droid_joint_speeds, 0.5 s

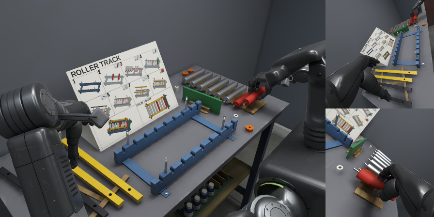R joints 121 109 -93 132 75 -56 24, 417 -422 72, 25 1 -97, 97 4 25, 28, tips 16 25 124, 21 69 125, 3 69 126, -13 68 122, -28 66 109. L joints 123 74 -61 85 119 -97 -24, 446 391 286, 11 -13 -99, -63 76 -17, 96, tips 15 12 123, 21 -106 124, 4 -106 125, -13 -107 122, -28 -104 102. Torso joints 143. Base. Camera 1 607 693, 57 -60 -56, -72 -70 2

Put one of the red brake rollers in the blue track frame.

[0.05, -0.50, 0.30, -0.04, 0.49, -0.20, -0.19, 0.86, 0.000, 0.000, 0.000, 0.000, 0.000, 0.000, 0.000, 0.000, 0.000, 0.000, 0.000, 0.000, 0.000, 0.000, 0.000, 0.00, 0.00, 0.00, 0.00, 0.00, 0.00, 0.00, 0.00, 0.000, 0.000, 0.000, 0.000, 0.000, 0.000, 0.000, 0.000, 0.000, 0.000, 0.000, 0.000, 0.000, 0.000, 0.000, 0.000, 0.000, 0.000, 0.000]
